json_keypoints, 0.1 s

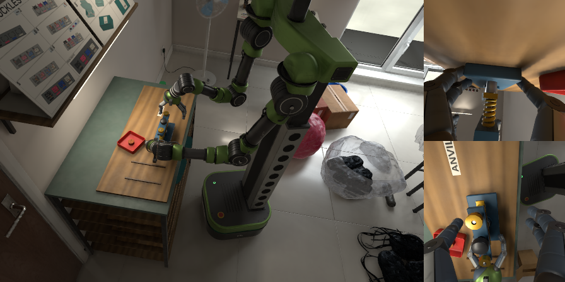R 474 -146 1018, -1 0 -100, -96 28 1, 112, tips 0 -65 145, 12 64 146, -12 63 147. L 549 -28 915, -23 -69 -69, 96 -29 -2, 80, tips 0 47 144, 12 -53 146, -12 -47 146. Base. Camera 558 919 2082, -19 -62 -76, -98 17 11
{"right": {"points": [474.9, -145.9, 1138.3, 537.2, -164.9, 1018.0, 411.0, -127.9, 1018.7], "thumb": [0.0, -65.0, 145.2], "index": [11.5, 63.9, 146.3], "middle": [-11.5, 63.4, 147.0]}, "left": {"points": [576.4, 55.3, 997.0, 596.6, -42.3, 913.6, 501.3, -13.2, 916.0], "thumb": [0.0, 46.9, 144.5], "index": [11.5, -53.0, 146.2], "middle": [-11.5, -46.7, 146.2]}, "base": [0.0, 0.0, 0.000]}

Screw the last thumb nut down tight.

{"right": {"points": [468.0, -150.4, 1137.7, 530.2, -169.5, 1017.3, 403.9, -132.4, 1018.1], "thumb": [0.0, -65.3, 145.3], "index": [11.5, 64.4, 146.9], "middle": [-11.5, 63.8, 146.9]}, "left": {"points": [575.2, 55.1, 994.3, 589.1, -39.8, 910.6, 507.8, -15.1, 912.2], "thumb": [0.0, 4.1, 133.4], "index": [11.5, -13.1, 139.4], "middle": [-11.5, -16.0, 142.0]}, "base": [0.1, -0.1, 0.000]}
